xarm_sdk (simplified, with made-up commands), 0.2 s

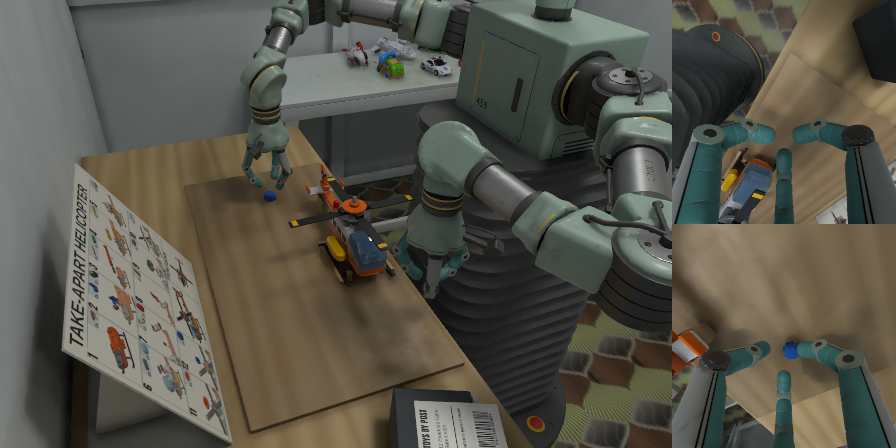R 490 -254 77, 0 0 -100, 47 -88 0, 36, tips 0 -26 147, 22 13 146, -23 13 146. L 359 225 124, 1 0 -100, 48 88 0, 22, tips 0 19 133, 17 -10 132, -16 -9 133. Base. Camera 734 745 686, -31 -75 -58, -93 37 2
right.set_servo_cartesian([490.2, -253.5, 77.1, -179.8, 0.2, 28.2])
right.set_gripper_position(218)
right.move_thumb(0.0, -26.4, 147.0)
right.move_index(22.4, 13.1, 146.2)
right.move_middle(-22.8, 13.0, 146.3)
left.set_servo_cartesian([358.6, 224.8, 124.1, 179.9, 0.6, 151.5])
left.set_gripper_position(132)
left.move_thumb(0.0, 18.9, 133.0)
left.move_index(16.7, -9.7, 132.3)
left.move_middle(-16.5, -9.2, 132.9)
base.move(0.0, 0.0, 0.0)

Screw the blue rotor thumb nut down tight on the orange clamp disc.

right.set_servo_cartesian([488.9, -272.4, 64.8, -179.7, 0.2, 30.7])
right.set_gripper_position(220)
right.move_thumb(0.0, -26.4, 147.1)
right.move_index(22.9, 13.0, 146.1)
right.move_middle(-23.3, 13.0, 146.2)
left.set_servo_cartesian([358.6, 225.0, 124.1, 179.9, 0.6, 151.5])
left.set_gripper_position(134)
left.move_thumb(0.0, 18.7, 133.0)
left.move_index(16.7, -9.8, 132.3)
left.move_middle(-16.4, -9.1, 133.0)
base.move(0.1, 0.1, 0.0)
